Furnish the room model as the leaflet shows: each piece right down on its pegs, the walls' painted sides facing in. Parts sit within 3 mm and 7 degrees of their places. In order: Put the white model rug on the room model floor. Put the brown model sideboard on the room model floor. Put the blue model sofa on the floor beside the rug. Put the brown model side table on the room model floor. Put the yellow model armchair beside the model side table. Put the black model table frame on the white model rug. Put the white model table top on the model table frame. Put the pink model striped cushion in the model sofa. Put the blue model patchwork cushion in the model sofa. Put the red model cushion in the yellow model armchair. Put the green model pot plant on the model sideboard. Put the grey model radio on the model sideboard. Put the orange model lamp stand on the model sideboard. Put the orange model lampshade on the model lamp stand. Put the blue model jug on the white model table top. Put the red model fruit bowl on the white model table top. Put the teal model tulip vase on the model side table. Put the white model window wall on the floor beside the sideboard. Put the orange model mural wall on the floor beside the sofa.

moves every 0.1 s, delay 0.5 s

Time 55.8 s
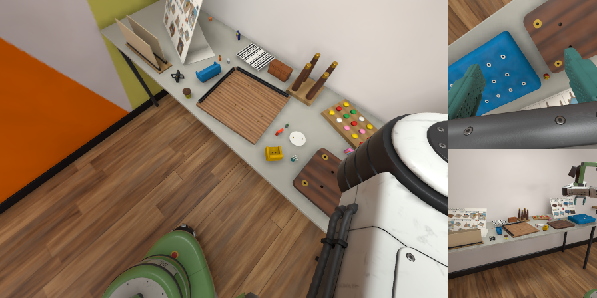C568 R620585223500600500458500591094e546536258 E565568

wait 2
R501499498500501499500
R504499495499503498500
R506498492498505497500e501507498
R508497490498508495500e502509497
R510495488498510493500e502509497
R513493485497511492500e503510496
R515492483497513491500e503513495
R517490481497515489500e503516494
R518488480497516487500e503518493
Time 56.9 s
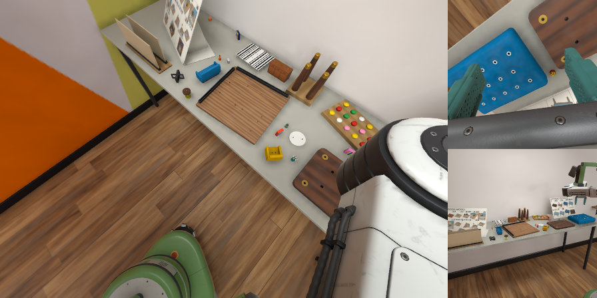C568 R622585221503600498463503593094e546537257 E565568

R519486480498516485500e503519492
R520483480499517484500e503522490
R521481481499518482500e502524489
R521478483500517480500e501525489
R520475486501517479500e501526487
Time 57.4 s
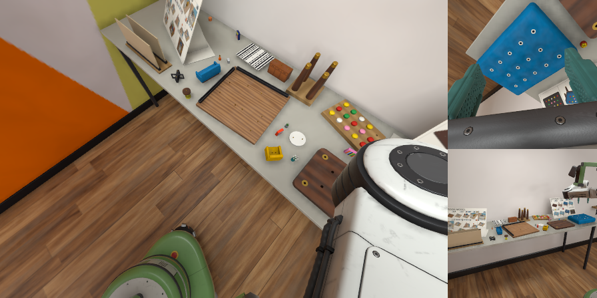C568 R630581212519598490487512598094e547543255 E565568

R520473490503516477500e500528485
R519472496505514476500e498529484
R517471501506512475500e497530483
R515471508508510475500e496531482
R512472516511508475500e494532480
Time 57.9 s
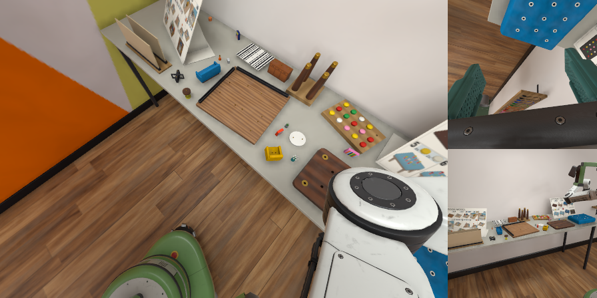C568 R641571202545587479523511597094e549555249 E565568

R509475523513505475500e492532478
R505477530515502477500e491531477
R501479533519500479500e494528476
R498480531522499483500e499523475
R496480523524500488500e506515474
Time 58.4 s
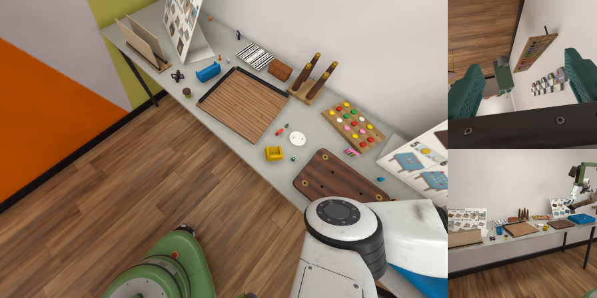C568 R650555203573563474545484588094e548570241 E565568

R495478513525502492500e513508474
R495479505525503495500e518503473
R494483503524504497500e519502472
R492488504523504499500e518501471
R491493507521503501500e516501470
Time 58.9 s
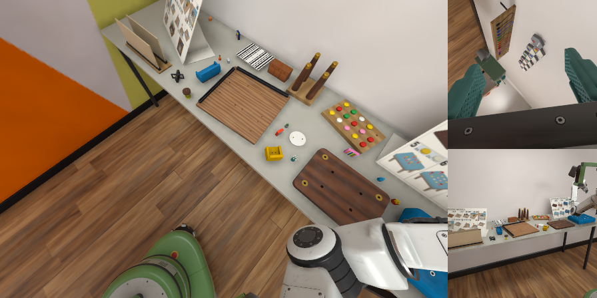C568 R651544219591539488535442573094e545585229 E565568

R491497510518501501500e514501470
R491500514515500501500e511501472
R492501520511498501500e510500474
R494502524508496500500e510498475
R495503527506495499500e509498476
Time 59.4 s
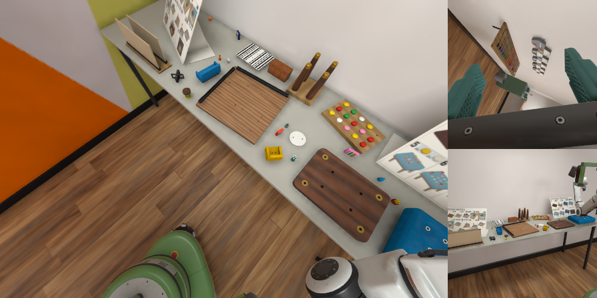C568 R648535223593536498534414538094e554587214 E565568

R496506528504494499500e509497476
R496509528502492500500e508497475
R496513527502492500500e507497475
R495518525501492501500e506497475
R494524522501493503500e504498475
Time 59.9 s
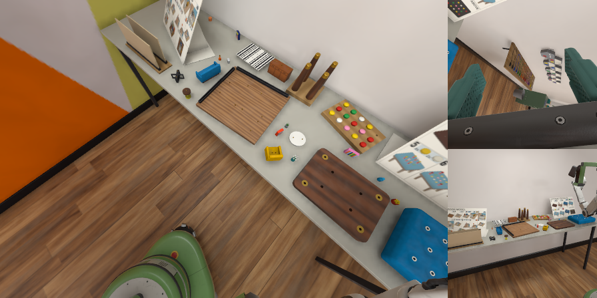C568 R644536233593537509534408519094e560587200 E565568

R493528518500494504500e503498476
R493531515500494505500e502498476
R492534512500495506500e501498476
R491536508500496507500e500498477
R491538506500497508500e499499478
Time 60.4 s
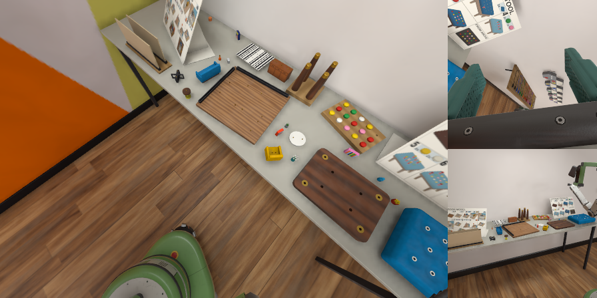C568 R641543247590537522533408520094e564586187 E565568

R491538503500497508500e499499479
R491538500499498508500e498499480
R490536498499499508500e498499482
R490535497499499508500e498498483
R490533496499499507500e497499484
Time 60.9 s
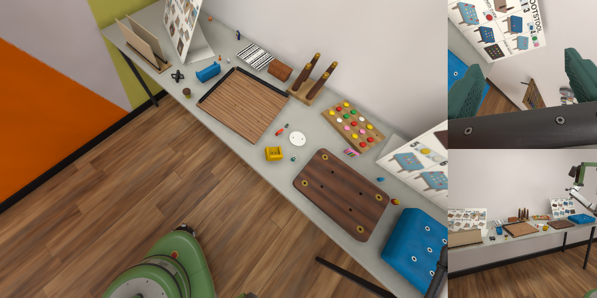C568 R637562253584546529540411523094e565585174 E565568

R491529495499500507500e497499486
R491526495499500506500e497499488
R492523495499500505500e498499489
R493520495500500505500e498500491
R494516496500500504500e498500493
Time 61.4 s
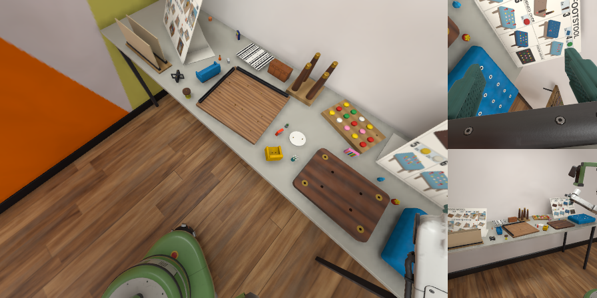C568 R632581253576558531552418526094e564584164 E565568

R496511497500501503500e499499495
R497508498e499499497
R498504498500500501500
hold
hold
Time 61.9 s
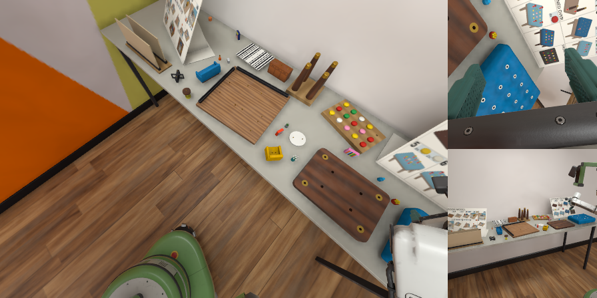C568 R628594250570565530559424526094e562584158 E565568

hold
B500501500
B501505502
B503512505
R500500501 B505520508
B507528510
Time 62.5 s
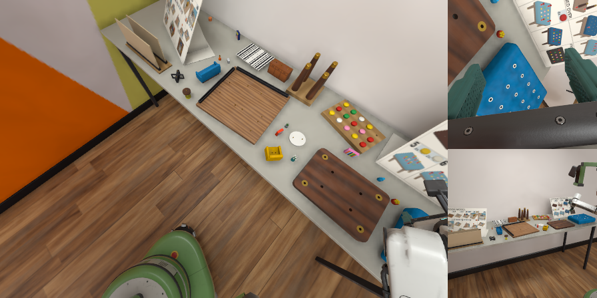C568 R627597250568567530561425526094e561584156 E565568

B509534512
B510540515
B511546518
B512551519
B513555521
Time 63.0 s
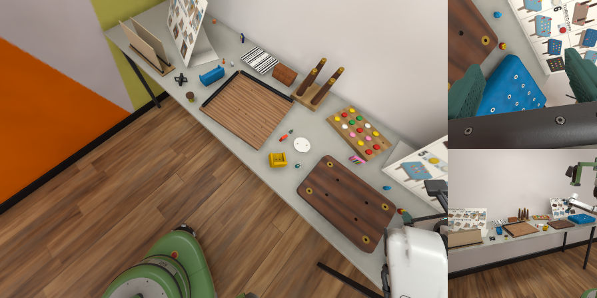C568 R627597250568567530561425526094e562584154 E565568

B514559523
B515563524
B516566524
B516567525
B516567526
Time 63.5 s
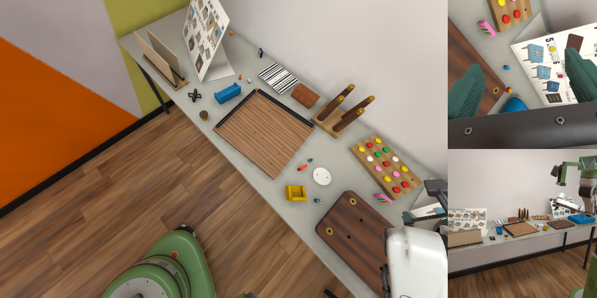C568 R627597250568567530561425526094e562584152 E565568

B516567526
B516567525
B515565524
B514563523
B514559522
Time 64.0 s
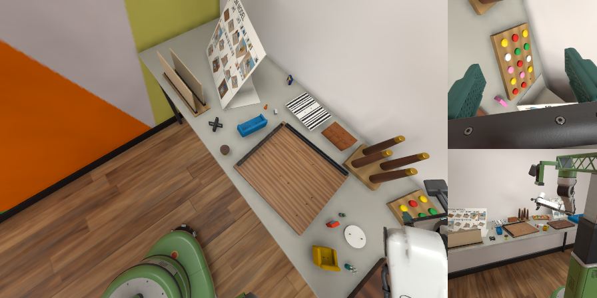C568 R627597250568567529561425526094e562584150 E565568

B514555521
B512550519
B511545517
B510539515
B508533513
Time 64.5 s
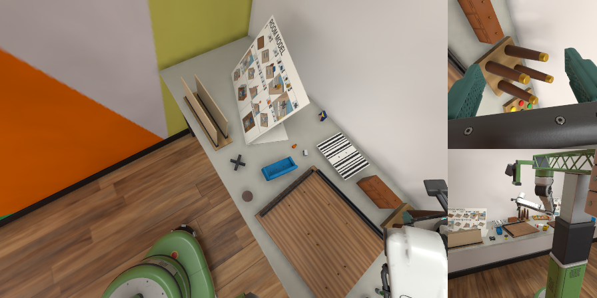C568 R627597250568567529561425526094e562584151 E565568

B506526510
B505519507
B503512505
hold
hold
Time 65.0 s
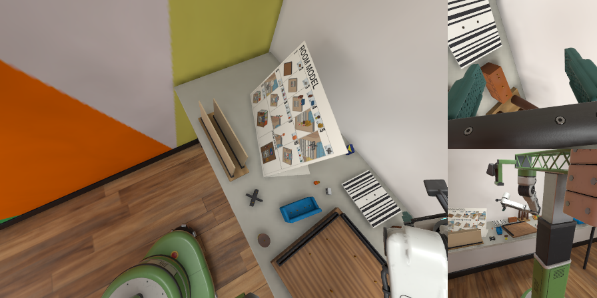C568 R627597250568567529561425526094e562584153 E565568

hold
hold
hold
hold
E494499
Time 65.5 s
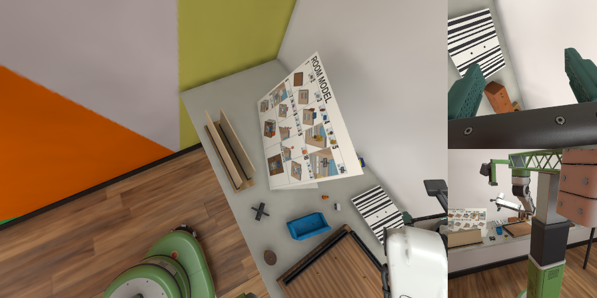C568 R627597250569567529561425526094e562584156 E565568

E475497
E447493
E416489
E388485
E365482
E350481
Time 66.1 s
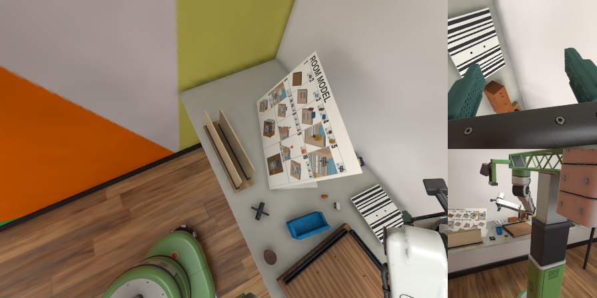C568 R627597251568567531561425527094e563584157 E564568

E344480
E348480
E360481
E381484
E408488
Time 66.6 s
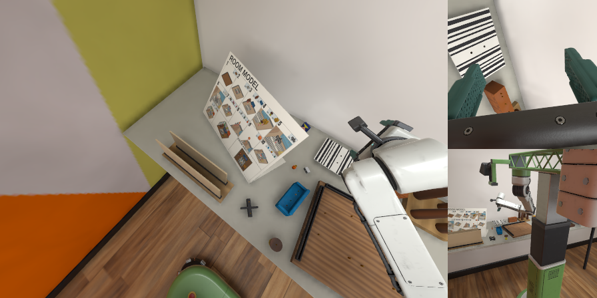C564 R601598313542567561538425555094e595585199 E533564

E441493
hold
hold
hold
hold
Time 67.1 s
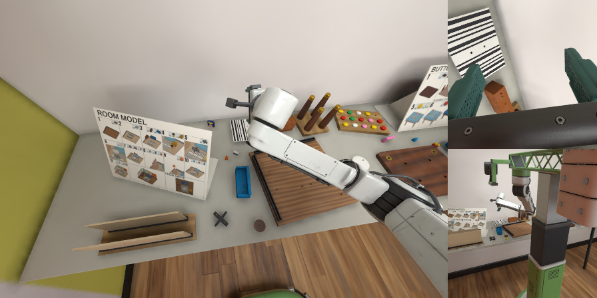C558 R517600359487567573489425566094e593587273 E489558

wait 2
R500501500
R499508500
R498518500
R497531500e493519483
R496542500e488526476
